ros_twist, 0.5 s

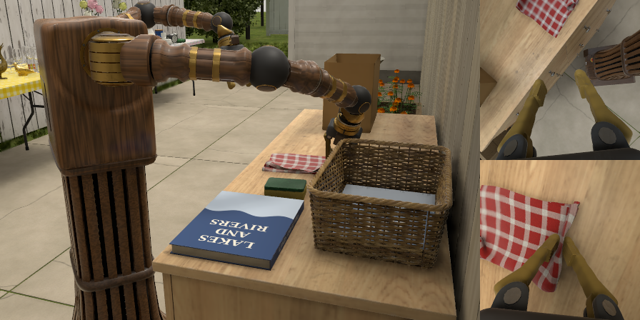R 608 -250 842, 3 45 -89, 70 -65 -30, 4. L 494 111 1018, 6 -50 -87, -99 -12 0, 51. Camera -156 -1282 1279, 40 86 -32, 90 -43 -3

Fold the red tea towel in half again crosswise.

right_twist: {linear: {x: 0.003, y: -0.002, z: 0.024}, angular: {x: -0.03, y: -0.03, z: 0.00}}
right_gripper: {position: 0.028}
left_twist: {linear: {x: 0.000, y: 0.000, z: 0.000}, angular: {x: 0.00, y: 0.00, z: 0.00}}
left_gripper: {position: 0.051}
